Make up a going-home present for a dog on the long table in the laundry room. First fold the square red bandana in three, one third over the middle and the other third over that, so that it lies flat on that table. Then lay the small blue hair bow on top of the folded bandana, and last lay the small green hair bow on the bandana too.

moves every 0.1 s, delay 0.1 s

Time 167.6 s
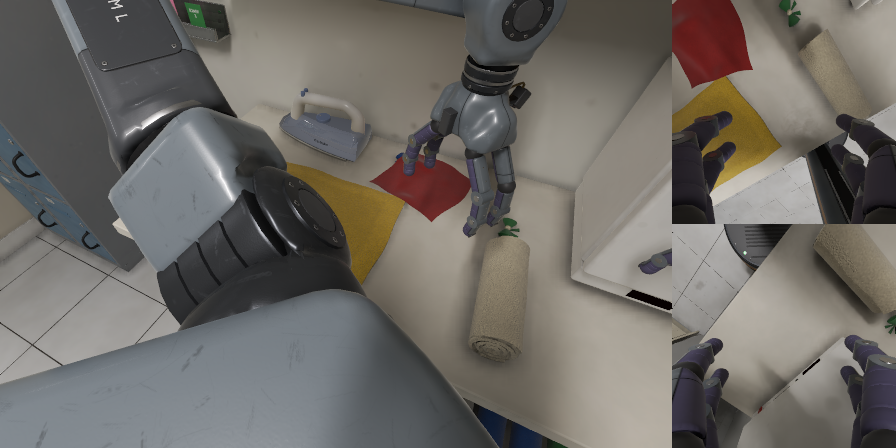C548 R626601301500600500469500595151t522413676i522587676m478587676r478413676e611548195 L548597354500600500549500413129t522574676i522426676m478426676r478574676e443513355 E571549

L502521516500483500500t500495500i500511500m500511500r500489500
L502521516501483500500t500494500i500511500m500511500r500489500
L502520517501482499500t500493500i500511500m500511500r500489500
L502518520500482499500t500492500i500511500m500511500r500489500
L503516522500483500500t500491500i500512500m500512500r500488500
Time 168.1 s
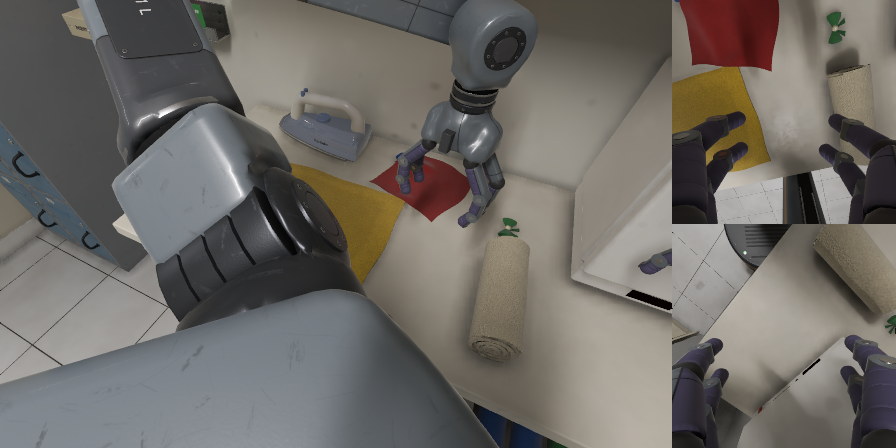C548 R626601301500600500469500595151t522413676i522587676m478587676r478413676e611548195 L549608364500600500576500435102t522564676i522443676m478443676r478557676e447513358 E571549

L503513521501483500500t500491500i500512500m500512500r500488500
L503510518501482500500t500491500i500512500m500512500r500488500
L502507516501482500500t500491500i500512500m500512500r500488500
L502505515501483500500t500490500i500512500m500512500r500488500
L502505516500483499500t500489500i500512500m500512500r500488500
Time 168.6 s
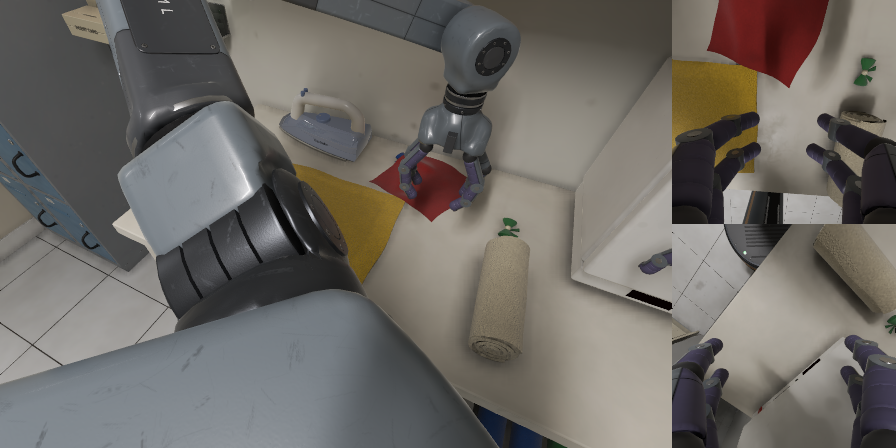C548 R626601301500600500469500595151t522413676i522587676m478587676r478413676e611548195 L551615375499600500594501465069t522550676i522461676m478461676r478539676e451515361 E571549

L503504518500483499500t500488500i500511500m500511500r500489500
L503503519500483500500t500488500i500506500m500506500r500494500
L503503520500482500500t500487500i500504500m500504500r500496500
L503502520501482500500t500498499i500503499m500503499r500497499
L502501520501483500500t500494498i500512497m500512497r500488497
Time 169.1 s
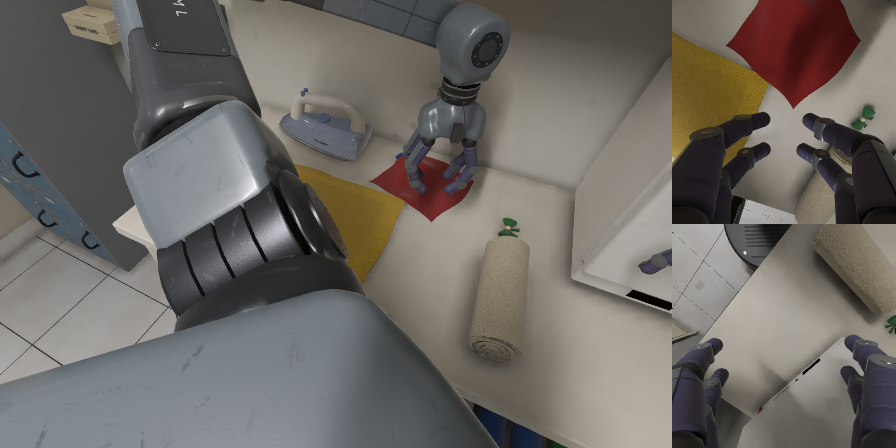C548 R626601301500600500469500595151t522413676i522587676m478587676r478413676e611548195 L553617385500600499600500499038t522530676i522473676m478473676r478527676e454516363 E571549

L502501520500483500500t500495500i500501500m500501500r500499500
L503502520500482500500t500493499i500507498m500506498r500493498
L503502521501482500500t500487497i500514495m500514495r500486495
L503502521501483500500t500500501i500496501m500496501r500504501
L503502520500483500500
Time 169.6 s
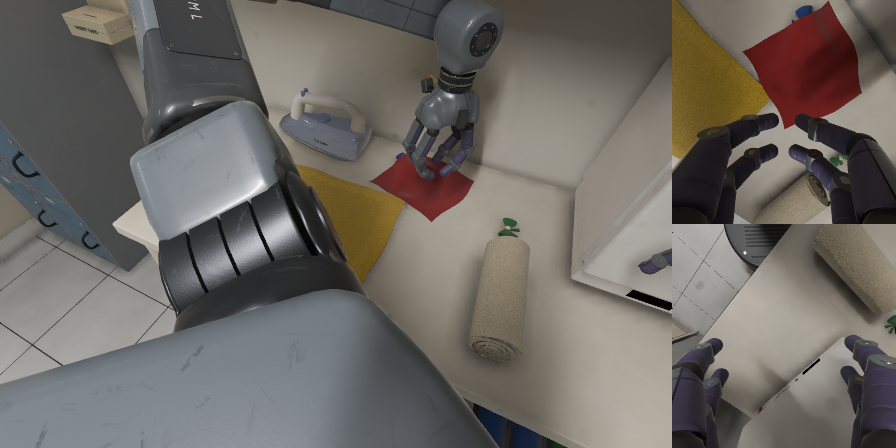C548 R626601301500600500469500595151t522413676i522587676m478587676r478413676e611548194 L554618397500600500595500533014t522520674i522487672m478486672r478513672e458519366 E571549

L503502520500483500500t500506502
L503502521501482500500i500495501r500505501
L503502521501482500500
L502501519501484500500
L502501516500486500500
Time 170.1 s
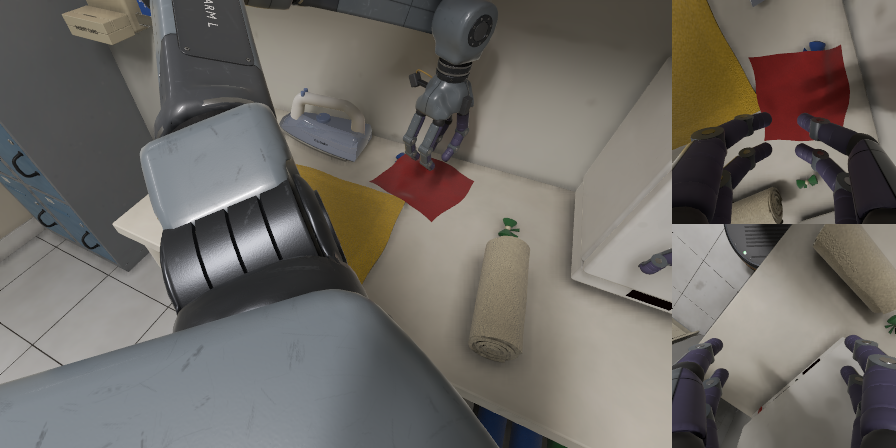C548 R626601301500600500469500595151t522413676i522587676m478587676r478413676e611548195 L556619409500600500578501562032t522526676i522475676m478475676r478525676e462523369 E571549

L502501511500490499500
hold
hold
L500499500
L500499500
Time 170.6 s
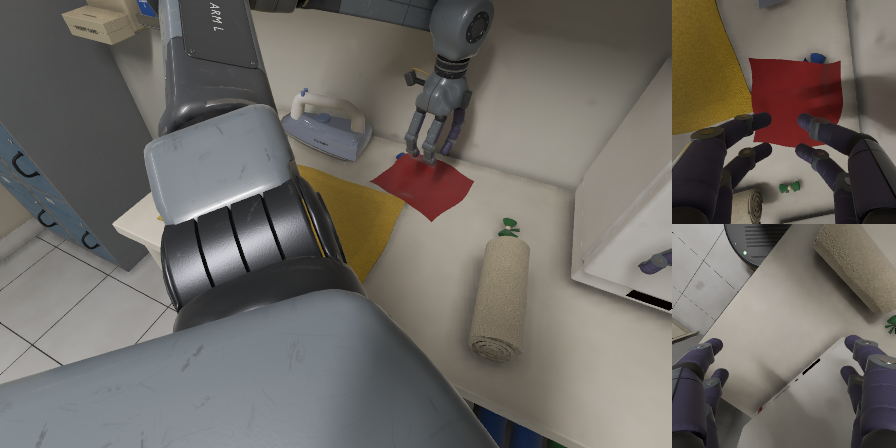C548 R626601301500600500469500595151t522413676i522587676m478587676r478413676e611548195 L556620413500600499570500571032t522526676i522475676m478475676r478525676e463525370 E571549

L499507500
L496519500
L493529499500501500500
L493534500
L494533500501501500500
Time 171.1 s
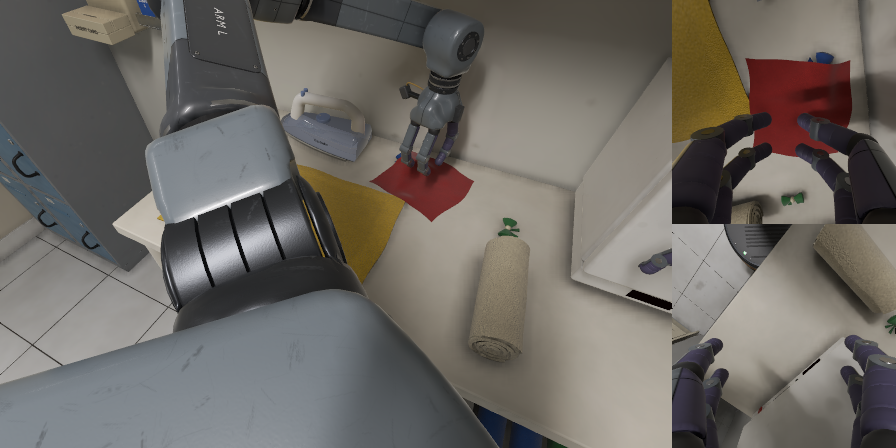C548 R626601301500600500469500595151t522413676i522587676m478587676r478413676e611548195 L554629413500600500571500570032t522526676i522475676m478475676r478525676e463527371 E571549

L495530499
L497526499500501500500
L499522500
L500518500
L500513500
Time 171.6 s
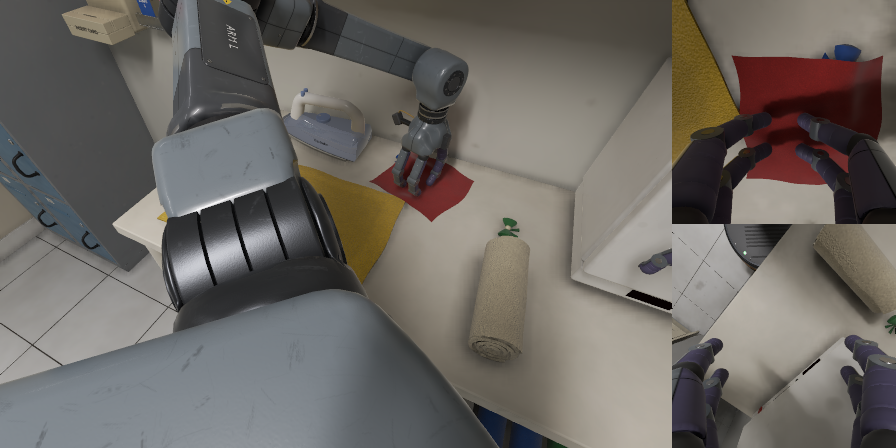C548 R626601301500600500469500595151t522413676i522587676m478587676r478413676e611548195 L553644413500600500572500569032t522526676i522475676m478475676r478525676e465533373 E571549

L500508500
L499506499
hold
Lm500498501
Li500499501
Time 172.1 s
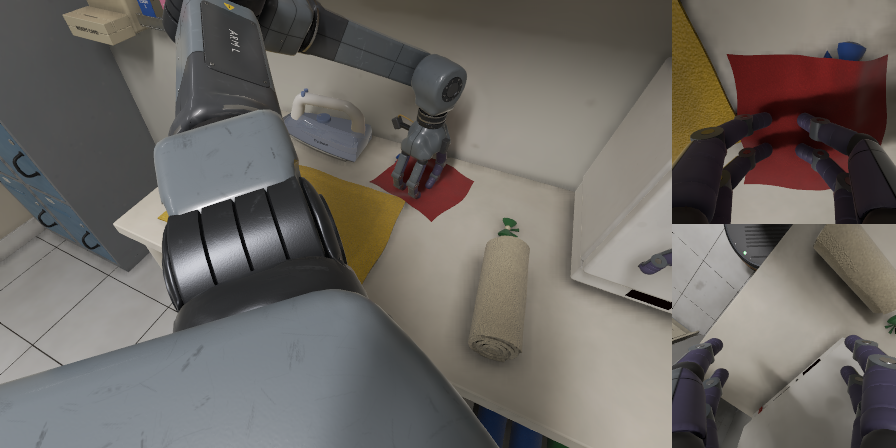C548 R626601302500600500469500595151t522413676i522587676m478587676r478413676e611548195 L553646413500600500572499569031t522525676i522475675m478476675r478525676e465535374 E571549

L504506498500498501500
L511506496500495501500
L518506493499493500500
L521506492500492500500m500497502
L522506492500492500500i500498501
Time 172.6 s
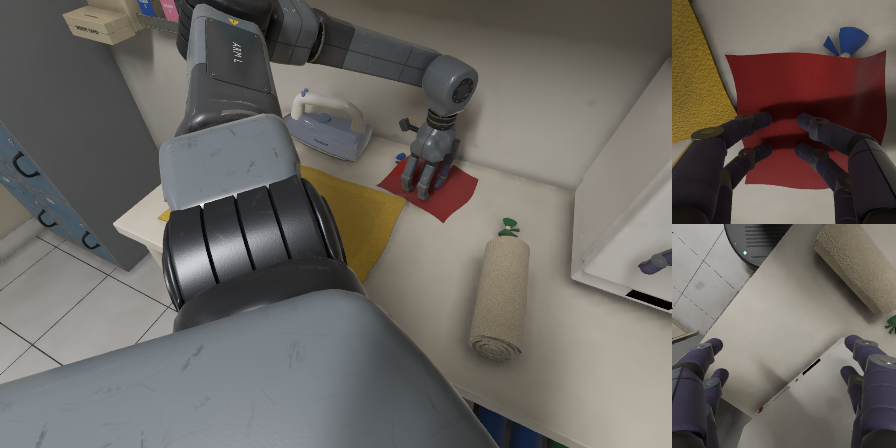C548 R626601302500600500469500595151t522413676i522587676m478587676r478413676e612548195 L558646412500600500567500574030t522525676i522475676m478475675r478525676e466541375 E571549

L522506492500492500500t500502501
L522506492500492500500
L522506492500491500500
L522506492501492500500
L521506492501492500500
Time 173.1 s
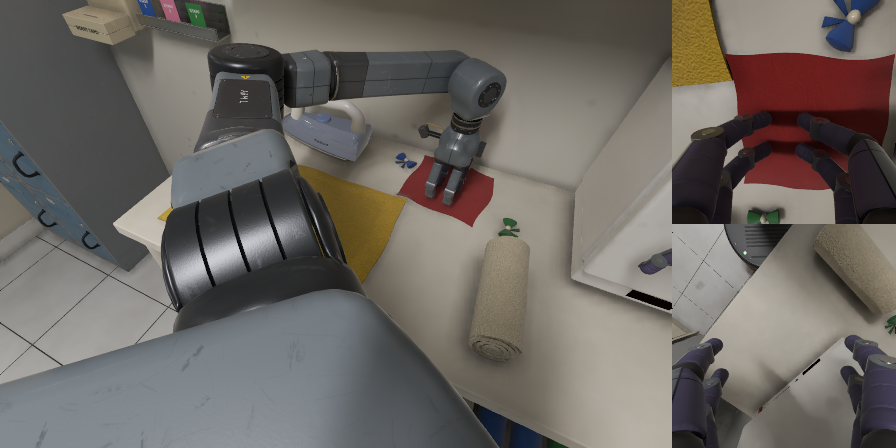C548 R626600302500600500469500595151t522413676i522587676m478587676r478413676e612548195 L569646407500600499555501584032t522525676i522474676m478474676r478525676e470563376 E571549

L518506493500493500500
L515506494500495500500m500497501
L510506496500497500500
hold
Lm500498501
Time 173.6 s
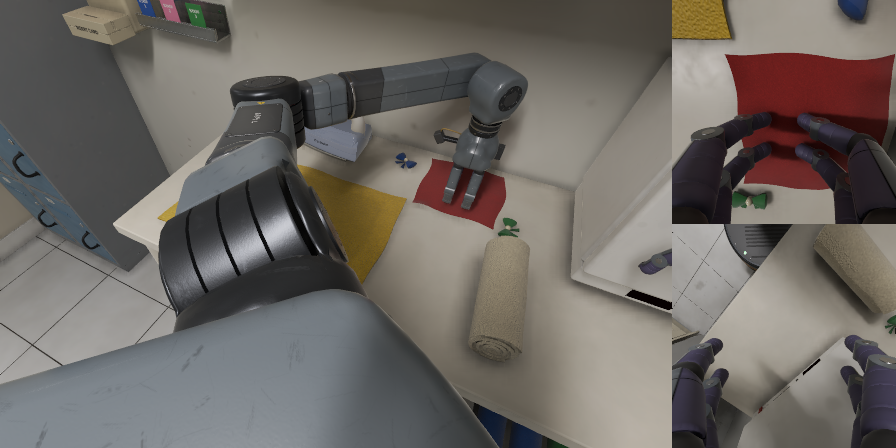C548 R626601302500600500469500595151t522413676i522587676m478587676r478413676e611548195 L578646404500600500545500589032t522525676i522474676m478474676r478525676e476574375 E571549

hold
L500506500t499500500i500500501m500499500
Lt500495500i500505500m500505500r500495500
hold
Lt500495500i500505500m500505500
Lt500496500i500505500m500505500r500495500
Lt500496500i500505500m500504500
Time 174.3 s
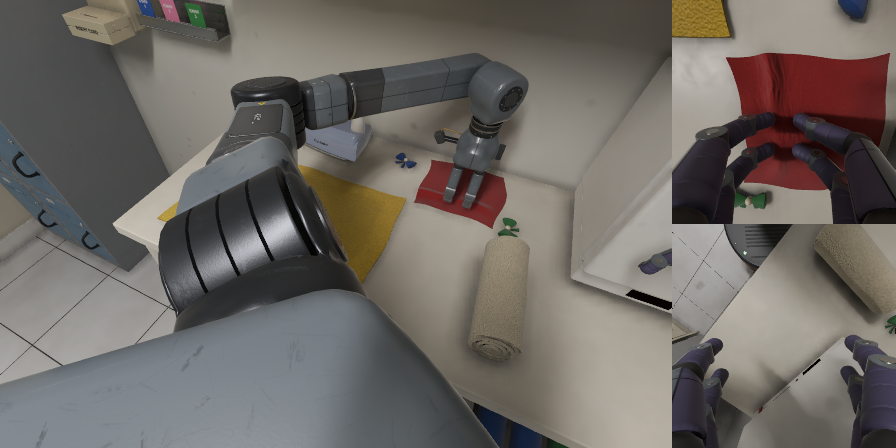C548 R626601302500600500469500595151t522413676i522587676m478587676r478413676e611548195 L578646404500600500545500589020t522519675i522480676m478479676r478521676e477574375 E571549

Lt500496500i500504500m500504500r500495500
Lt500497500i500504500m500504500r500495500
Lt500497501i500504501
L499505499500500501500t500497501m500503501r500495500
Lt500496501i500504501m500504501r500495500
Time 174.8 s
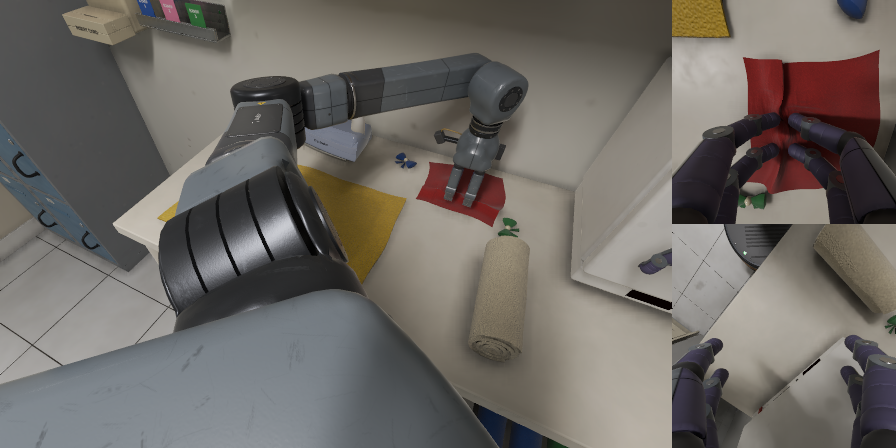C548 R626601302500600500469500595151t522413676i522587676m478587676r478413676e611548195 L578646404500600500545500589008t522513675i522486676m478485675r478515676e477574375 E571549

Lt500496500i500505500m500504500r500495500
L499506500t500495500i500505500m500505500r500494500
Lt500495500i500505500m500505500r500494500
Lt500495500i500506500m500505500r500494500
Lt500500499i500502499m500506499r500493499
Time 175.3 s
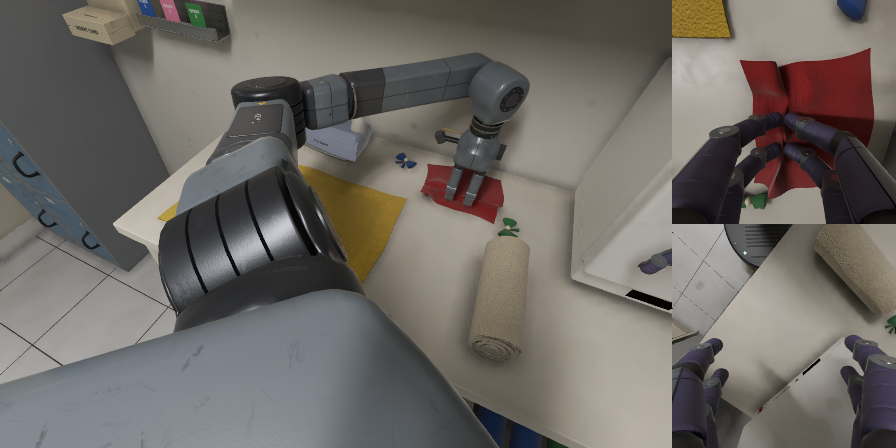C548 R626601302500600500469500595151t522413676i522587676m478587676r478413676e611548195 L578646404500600501545500589000t522508677i522490677m478489677r478510677e477574375 E571549

Lm500507499r500492499
Lt500491496i500512495m500511495r500489495
Lt500482493i500523489m500523488r500477488
Lt500475488i500534481m500534480r500466480
Lt500475486i500536479m500535479r500465479
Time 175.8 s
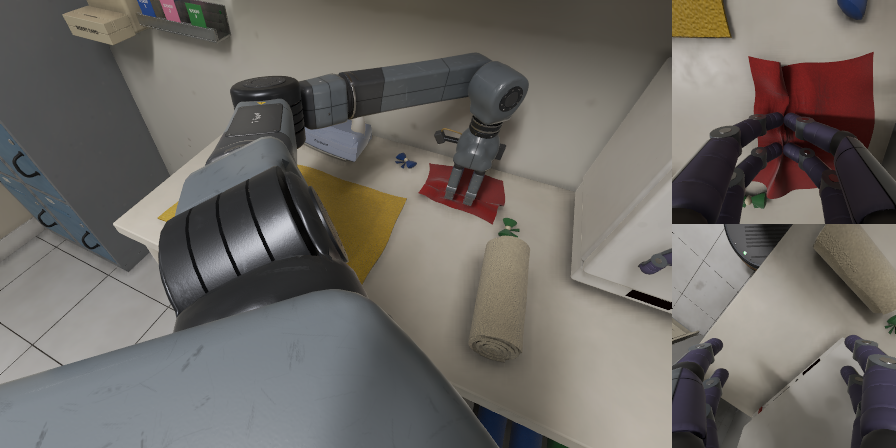C548 R626601302500600500469500595151t522413676i522587676m478587676r478413676e611548195 L579646404501600500545500589000t522508676i522490677m478490677r478509677e477574375 E571549

hold
Lt500475487m500535480
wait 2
L500496501
L500486502
L501477503
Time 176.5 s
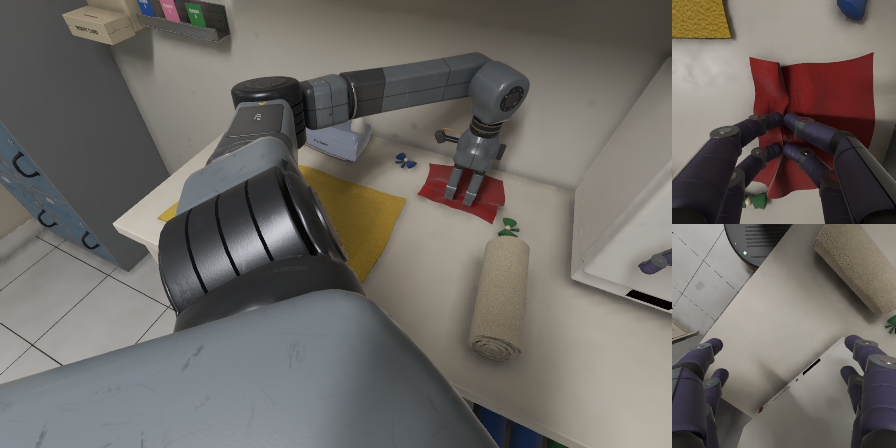C548 R626601302500600500469500595151t522413676i522587676m478587676r478413676e611548195 L578645404500600500545500589000t522508676i522490677m478490677r478508677e477574374 E571549

L501474502
L501476502
L501481502
L501490502
hold
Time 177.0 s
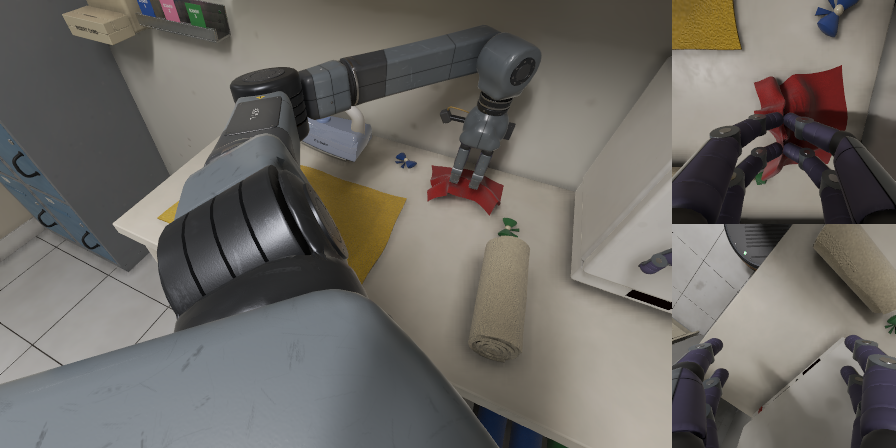C548 R626600302500600500469500595151t522413676i522587676m478587676r478413676e611548195 L579633406500600500545500589000t522508676i522490677m478490677r478508677e478571375 E571549

hold
hold
hold
hold
hold
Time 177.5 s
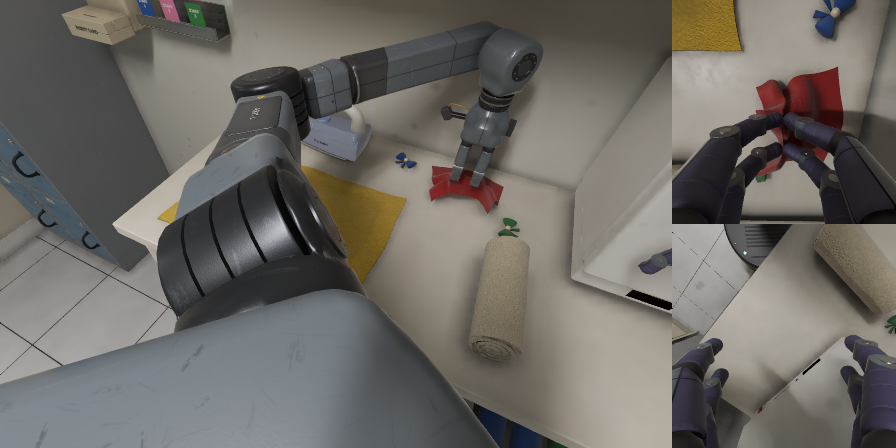C548 R626601301500600500469500595151t522413676i522587676m478587676r478413676e611548195 L579632406500600500545500589000t522508676i522490677m478490677r478508677e478571375 E571549

L497500495507499496500
L495500490513499493500
L494499487514500493500
L495500487513501493500
L494504486513501493500e489442495
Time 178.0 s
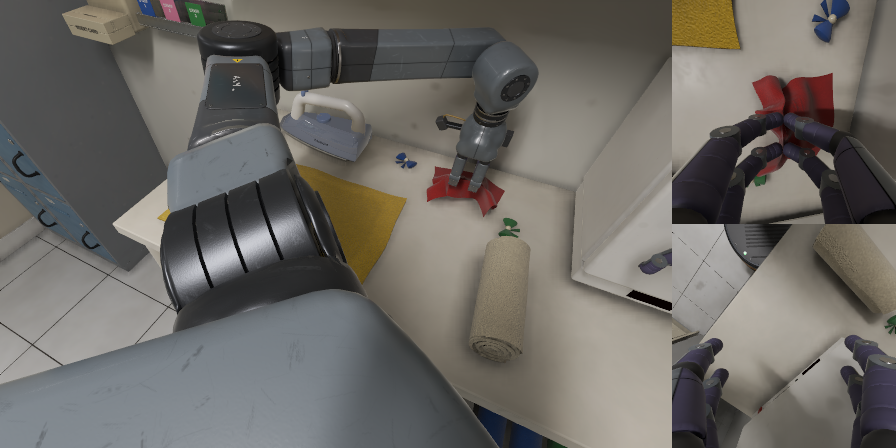C548 R626600301500600500469500595151t522413676i522587676m478587676r478413676e612548195 L578632402509598518544480588000t522508676i522490677m478490676r478508677e469556376 E571549

L492507484514500493500e490450492
L490508482513500493500e495462492
L490509481512500494500e497474494
L494506487509500495500
L497503494
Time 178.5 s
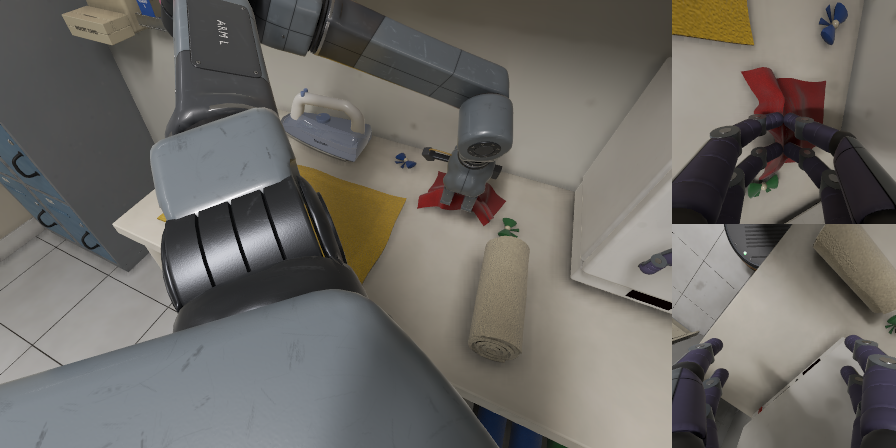C548 R626601302500600500469500595151t522413676i522587676m478587676r478413676e611548195 L574636395520589540540455580000t522508676i522490677m478490676r478508677e464532372 E571549

hold
hold
hold
hold
hold
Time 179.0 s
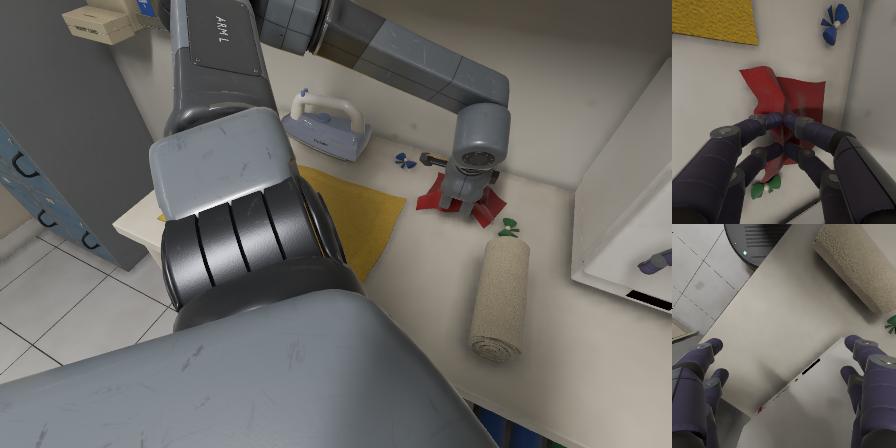C548 R625601301500600500469500595151t522413676i522587676m478587676r478413676e611548195 L573637393521588543539452578000t522508676i522490677m478490676r478508677e464530372 E571549

hold
L498500496507500497500
L495501492513500494500
L494500490515500492500
L494499490516500492500
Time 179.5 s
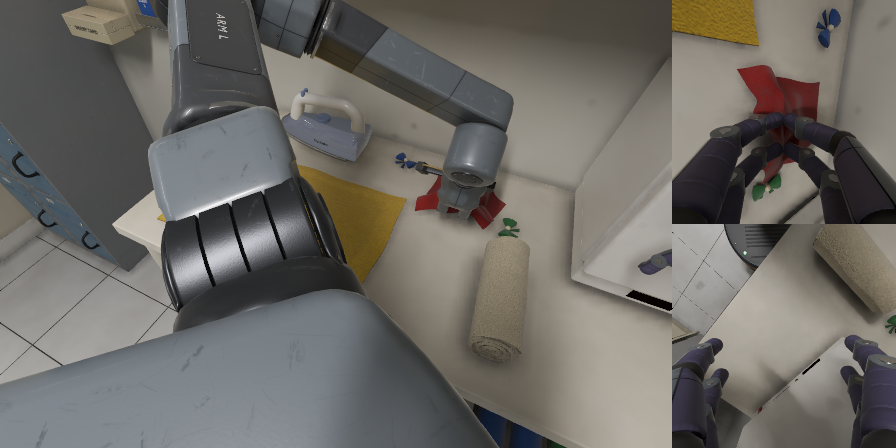C548 R626601301500600500469500595151t522413676i522587676m478587676r478413676e611548194 L572637392527580553536440572000t522508676i522490677m478490676r478508677e464529371 E571549

L495500490516500493500
L495501491514500493500
L497500495509500495500
hold
hold
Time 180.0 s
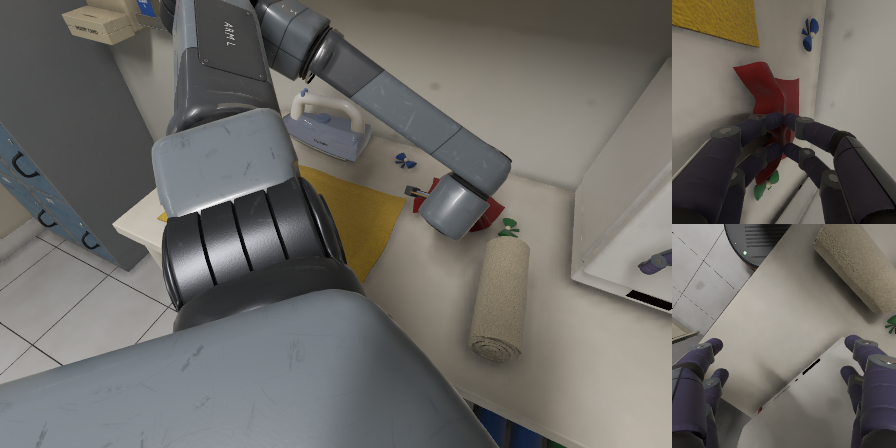C548 R626601301500600500469500595151t522413676i522587676m478587676r478413676e611549195 L570636388536562570528422556000t522508676i522490677m478490676r478508677e465532372 E571549

hold
L500501499
L495506496497498502500
L490512493494496503500
L488513490492496503500
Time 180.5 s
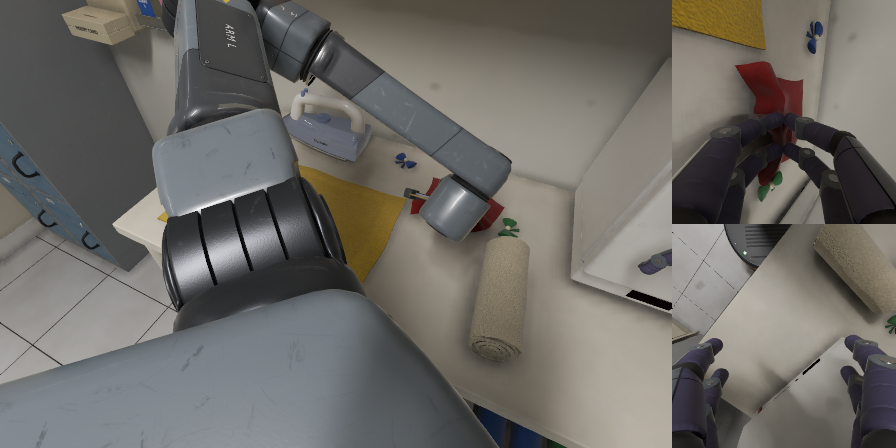C548 R626601301500600500469500595151t522413676i522587676m478587676r478413676e611549195 L569637388534564569528423557000t522508676i522490677m478490676r478508677e465533373 E571549

L488511487490496504500
L490507485489496505500
L492505485487497506500
L494503488486498506500
L497503491486500505500
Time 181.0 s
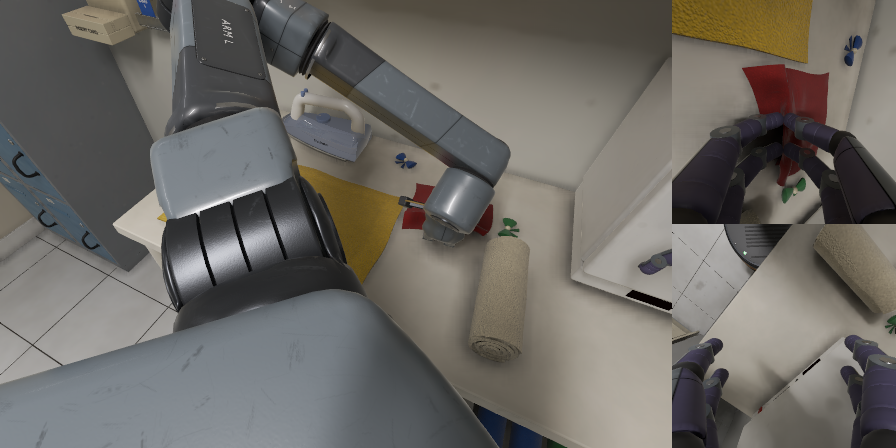C548 R626601301500600500469500595151t522413676i522587676m478587676r478413676e611549195 L562643380523579557529438573000t522508676i522490677m478490676r478508677e464531372 E571549

L498504492486500505500
L498503494487500505500
L499502496492500503500
hold
hold
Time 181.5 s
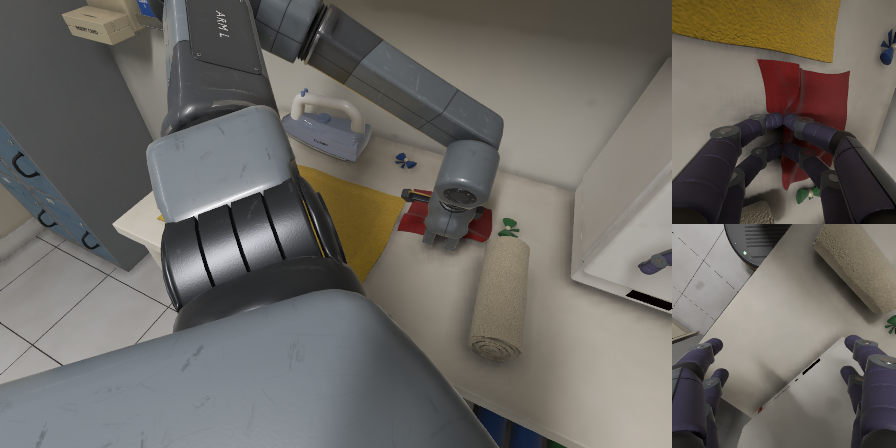C548 R626601301500600500469500595151t522413676i522587676m478587676r478413676e611549195 L561645375515591538534459585000t522508676i522490677m478490676r478508677e464528371 E571549

hold
L505500510500503500500
L510499519500506500500
L512498524500507500500
L513498526500507500500
L514498526500507499500
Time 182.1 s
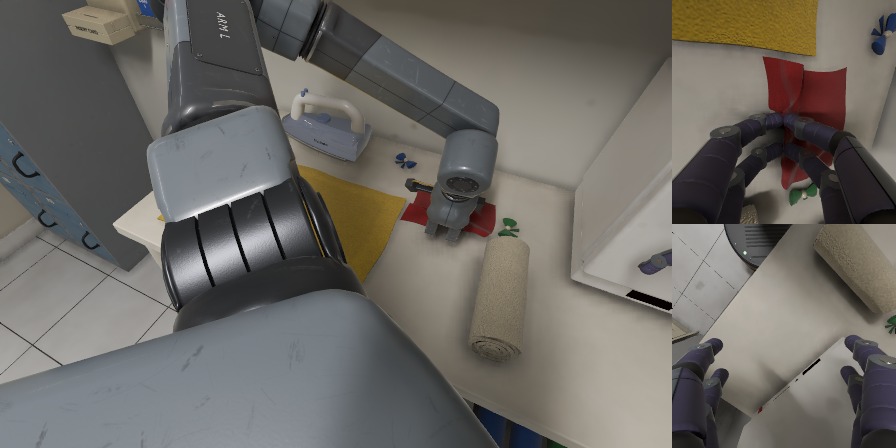C548 R626601301500600500469500595151t522413676i522587676m478587676r478413676e611549195 L564645382517591537540459582000t522508676i522490677m478490676r478508677e464529371 E571549

L513497525500507499500
L508495526501508499500
L502492525503510498500
L493489521505510496500
L485487516506508495500
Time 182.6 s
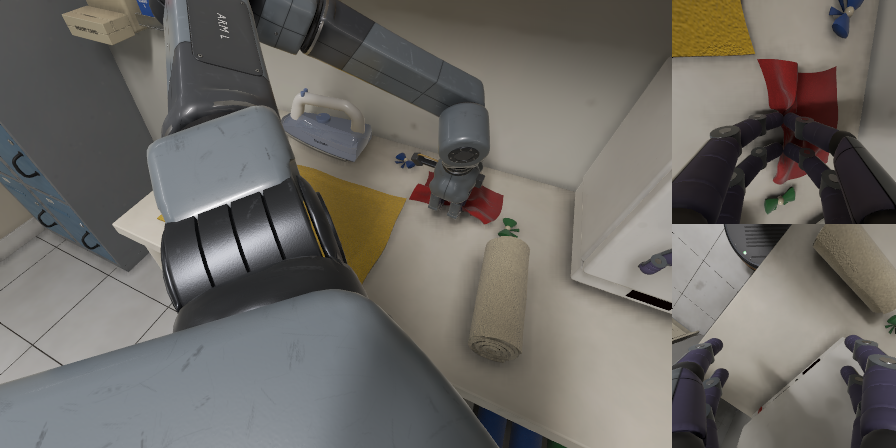C548 R626601301500600500469500595151t522413676i522587676m478587676r478413676e611548194 L570642397524590535552457574000t522508676i522490677m478490676r478508677e463528371 E571549

L483487511505507496500
L486489508504506497500
L492495505503503498500
hold
hold
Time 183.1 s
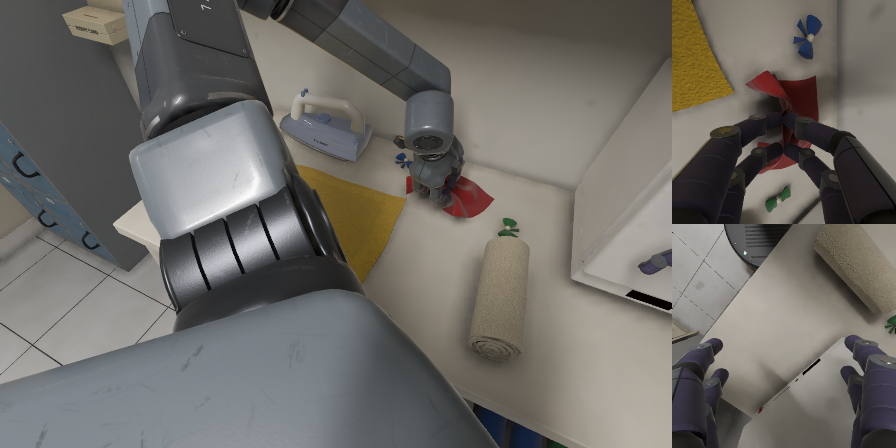C548 R626601302500600500469500595151t522413676i522587676m478587676r478413676e611549195 L564636403535585539557447564000t522508676i522490677m478490676r478508677e459514364 E571549

hold
hold
hold
hold
hold
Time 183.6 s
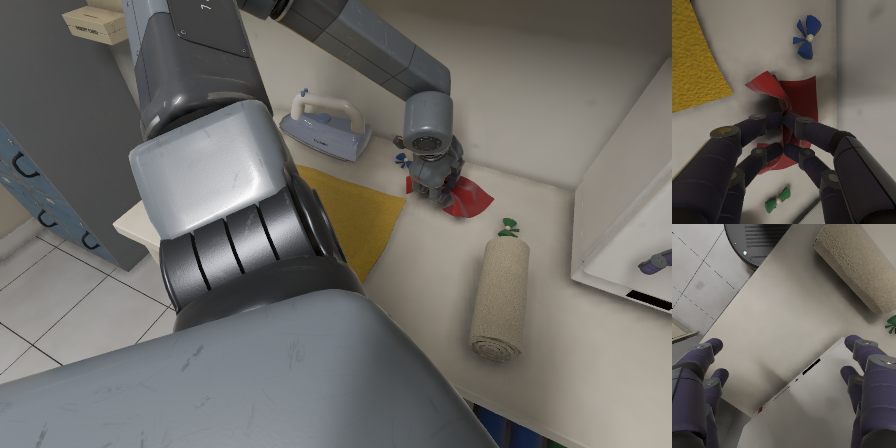C548 R626601301500600500469500595151t522413676i522587676m478587676r478413676e611549195 L564637403535585539557448564000t522508676i522490677m478490676r478508677e459514364 E571549

L495502495497506504500
L489504491494512507500
L485504492493514507500
L483503493493513507500
L479502494494509506500
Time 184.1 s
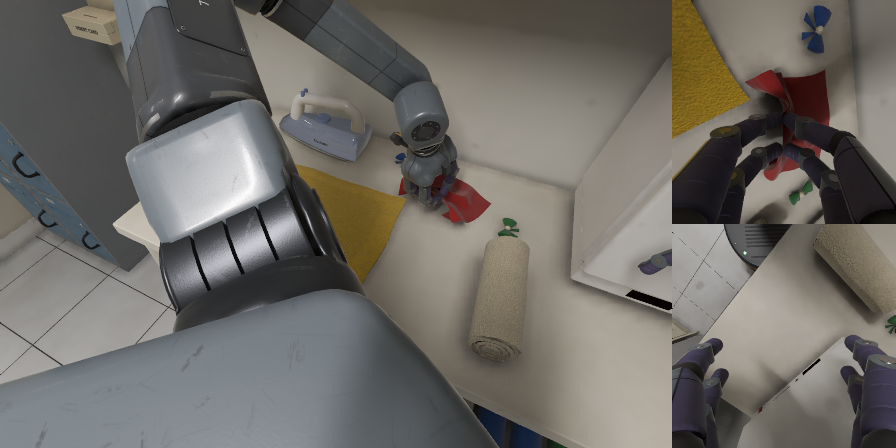C548 R626601301500600500469500595151t522413676i522587676m478587676r478413676e611549195 L558639400531591526571459557000t522508676i522490677m478490676r478508677e458512362 E571549

L474501496495506505500
L472499497496504505500
L472498497497502504500
L475498499498501503500
L480498500498501503500
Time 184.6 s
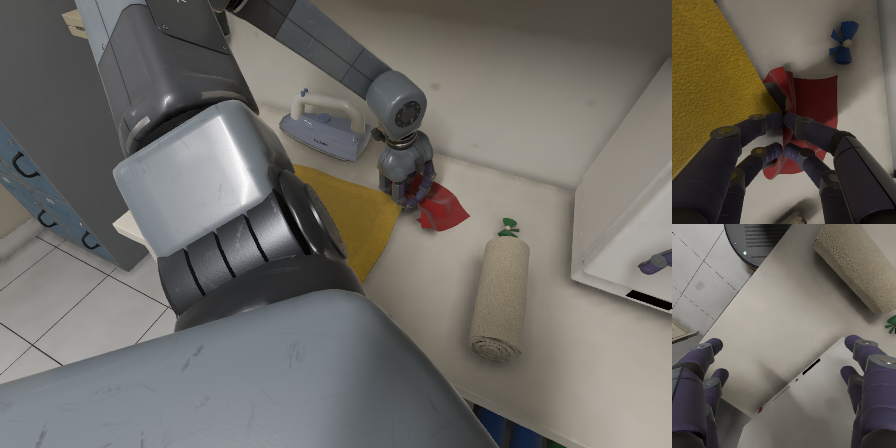C548 R626601301500600500469500595151t522413676i522587676m478587676r478413676e611549195 L544639397525595517579470553000t522508676i522490677m478490676r478508677e451509357 E571549

L488499500
hold
hold
hold
hold
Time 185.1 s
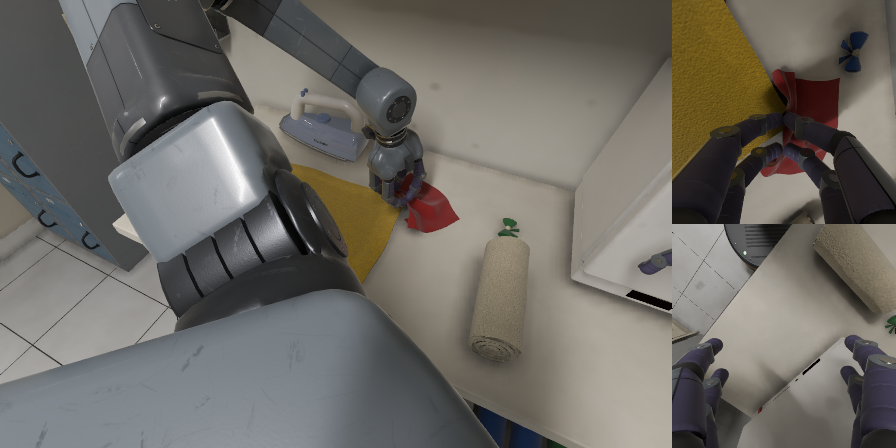C548 R626601301500600500469500595151t522413676i522587676m478587676r478413676e611549195 L539638397523596515580472553000t522508676i522490677m478490676r478508677e448508355 E571549

L490500499500494500500
L481500497499489501500
L477500496499487501500
L477500497500486501500
L477501497500486501500
